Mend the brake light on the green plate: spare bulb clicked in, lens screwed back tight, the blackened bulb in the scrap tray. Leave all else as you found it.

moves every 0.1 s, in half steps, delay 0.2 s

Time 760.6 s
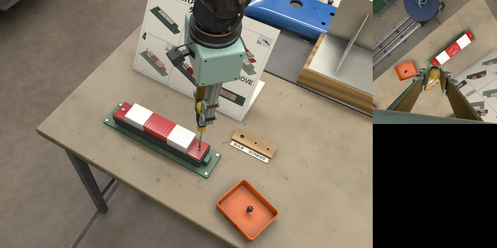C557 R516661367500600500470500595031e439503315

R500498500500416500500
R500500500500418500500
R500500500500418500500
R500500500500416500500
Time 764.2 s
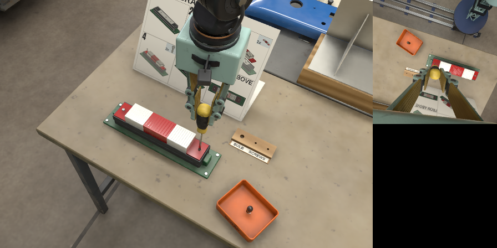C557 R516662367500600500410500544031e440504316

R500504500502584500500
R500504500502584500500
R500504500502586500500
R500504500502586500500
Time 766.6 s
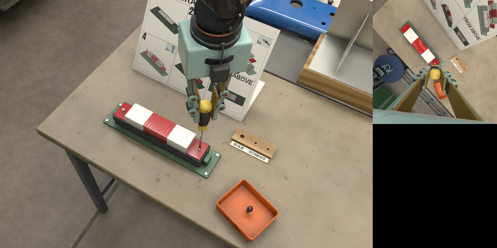C557 R516661367500600500596500528031e439503315

R500500500500418500500
R500498500500418500500
R500500502500418500500
R500500500500418500500
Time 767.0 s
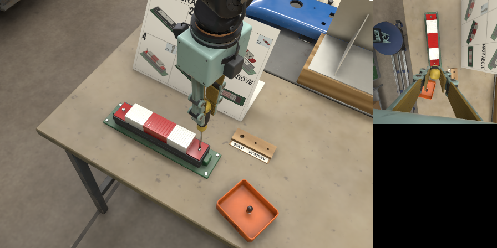C557 R516661367500600500563500578031e440503315

R500500500500418500500
R500500500500418500500
R500498500500418500500
R500500500500418500500
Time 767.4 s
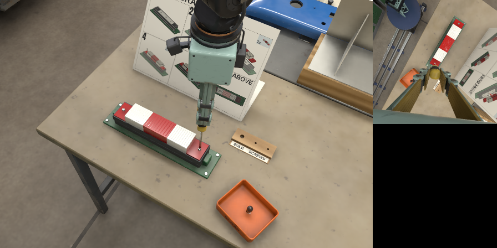C557 R516661367500600500506500600031e440503316

R500500500500416500500
R500500500500416500500
R498498500500418500500
R498498500500418500500
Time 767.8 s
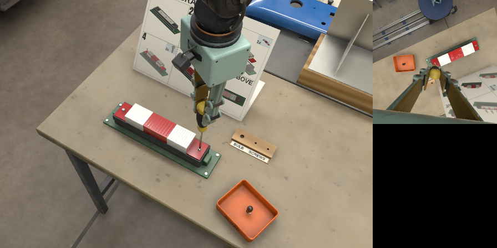C557 R516661367500600500447500585031e440503316

R500500500500418500500
R500500500500418500500
R500500500500418500500
R500500500500418500500
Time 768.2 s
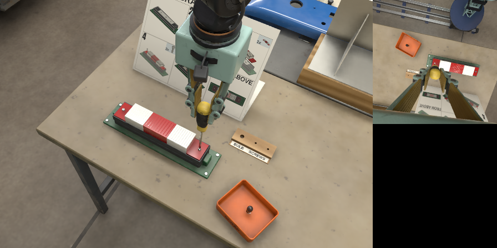C557 R516661367500600500408500539031e439503316

R500500500500418500500
R500500498500418500500
R500498498500416500500
R500500500500416500500
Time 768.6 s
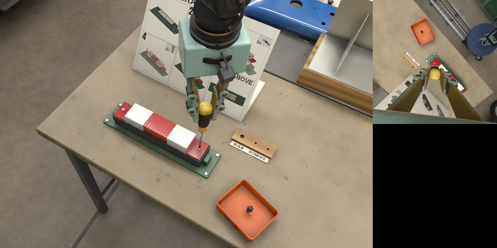C557 R516661367500600500402500478031e439503316

R500500500500418500500
R500500500500418500500
R500498500500428500500
R500500500500458500500
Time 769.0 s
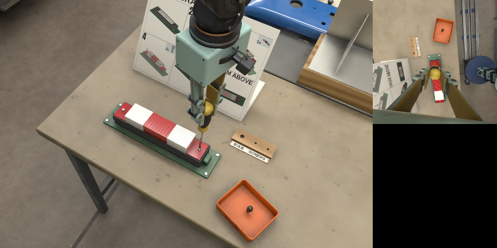C557 R516661367500600500433500425031e439503316

R500500500
hold
hold
R500500500500466500500
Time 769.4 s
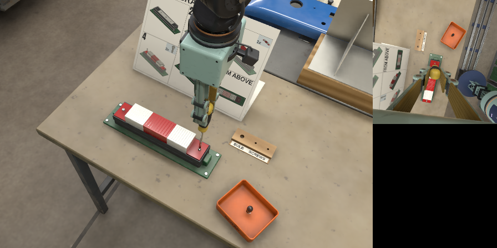C557 R516661367500600500455500411031e439503316

R502502500500434500500
R502508500500448500500
R500512500500486500500
R500510500500530500500
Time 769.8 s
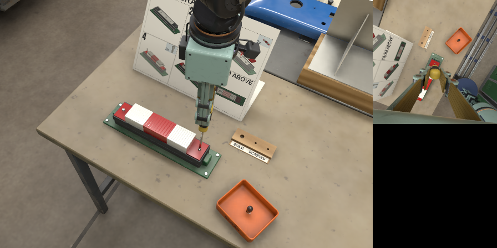C557 R516661367500600500483500401031e439503316

R500504500502564500500
R500504500502580500500
R500504500500584500500
R500504502500584500500
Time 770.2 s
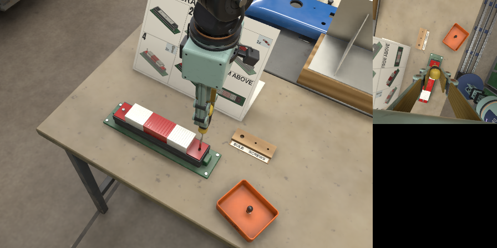C557 R516662367500600500456500410031e440504316

R500504502500584500500
R500504500502586500500
R500504500502586500500
R500504500502584500500
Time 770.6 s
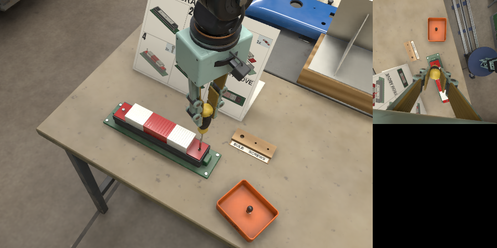C557 R516662367500600499412500452031e440504316

R500504502500584500500
R500504502500584500500
R500504502502586500500
R500504500502586500500
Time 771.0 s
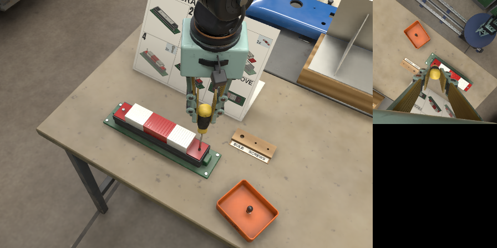C557 R516662367500600499401500512031e440504316

R502504500502584500500
R502504500502584498500
R500504500502586498500
R500504502500586498500
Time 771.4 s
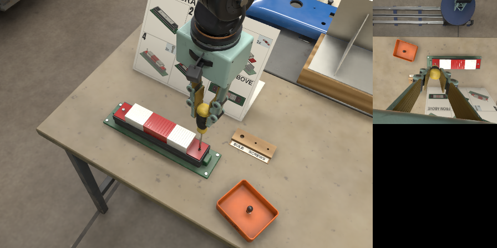C557 R516662367499600500426500568031e440504316

R502504502500584500500
R502504502500584500500
R500504500502584498500
R500504500502586498500
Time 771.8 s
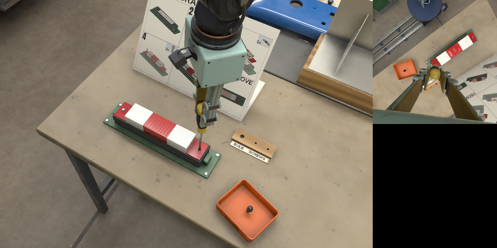C557 R516662367499600499480500598031e440504316

R500504500500586498500
R502504500500584500500
R502504500500584498500
R502504500500586498500
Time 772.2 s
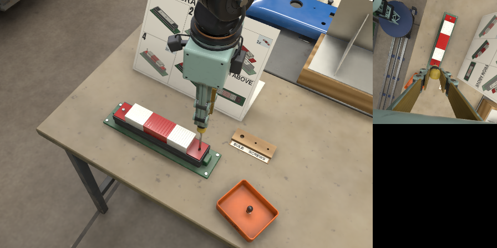C557 R516662367500600500541501591031e440504316

R500504500500586498500
R500504500500584498500
R500504500500584498500
R502504500500584500500
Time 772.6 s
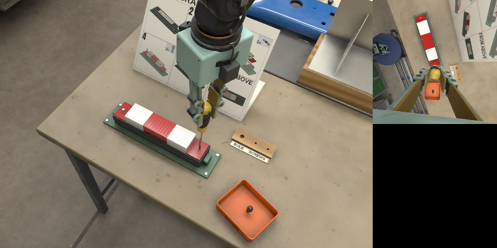C557 R516662367500600500587500550031e440504316

R502504500500586500500
R500502498500578498500
R500494500500546498500
R500488500500508498500
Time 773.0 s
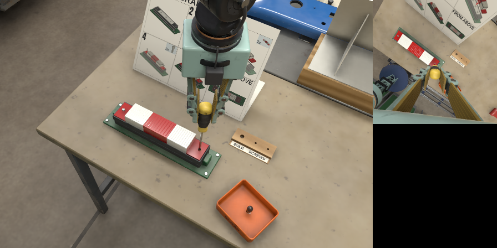C557 R517662367499600500600501490031e441504316

R500488500500466500500
R500496500500434500500
R500500500500418500500
R500500500500418500500
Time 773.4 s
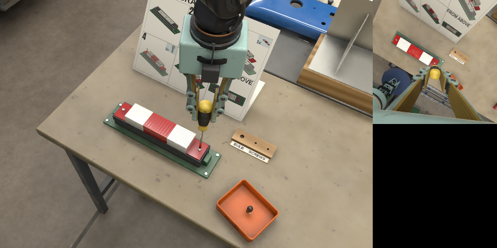C557 R516661367500600500600500495031e439503315

R500498500500418500500
R500500500500418500500
R500500500500418500500
R500500500500418500500
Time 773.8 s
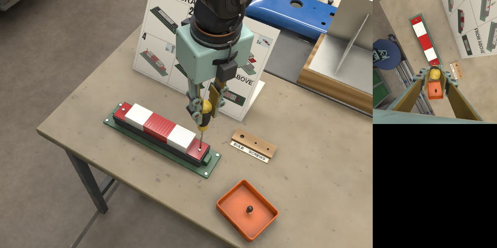C557 R516661367500600500584500554031e439503315

R500500502500418500500
R500500500500418500500
R500500500500418500500
R500500500500418500500
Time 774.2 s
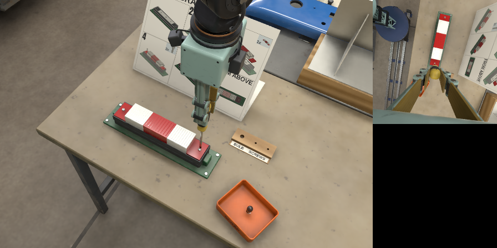C557 R516661367500600500538500593031e439503315

R500500500500418500500
R500500500500418500500
R500498500500418500500
R500498500500416500500
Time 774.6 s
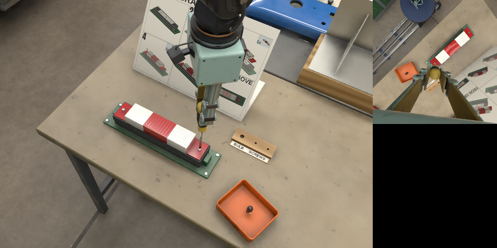C557 R516661367500600500477500597031e440503315

R500500500500416500500
R500500500500418500500
R498500500500418500500
R498498500500418500500
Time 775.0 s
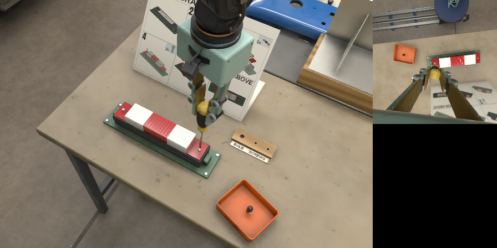C557 R516661367500600500425500566031e440503315

R500500500500418498500
R500500500500418500500
R500500500500418500500
R500500500500418500500
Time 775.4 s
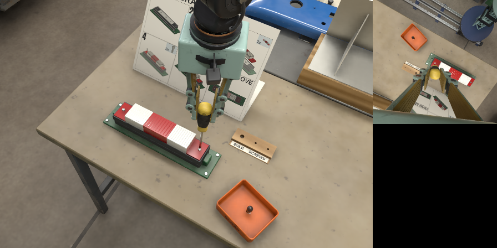C557 R516661367500600500401500510031e439503316

R500500500500418500500
R500500500500416500500
R500498500500416500500
R500498498500418500500
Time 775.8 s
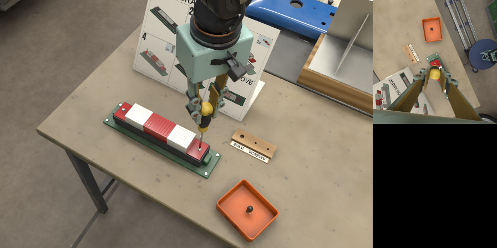C557 R516661367500600500413500451031e439503316

R500500498500426500500
R500500500500456500500
hold
R500498500500498500500
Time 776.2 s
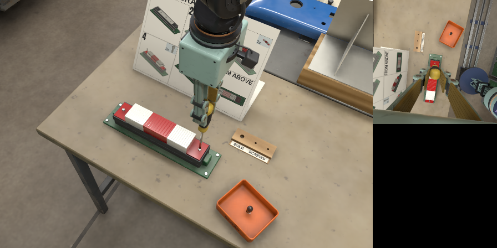C557 R516661367500600500453500412031e439503315

R500500500
hold
R500500500500492500500
R500502500500462500500
R502504500500438500500
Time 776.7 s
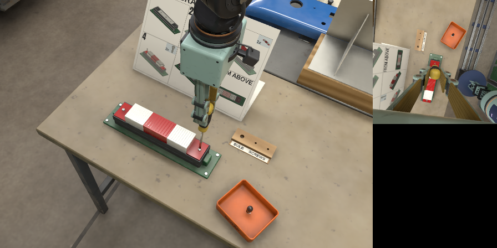C557 R516661367500600500455500411031e439503316

R502508500500454500500
R500510500500490500500
R500508500500534500500
R500504500500566500500
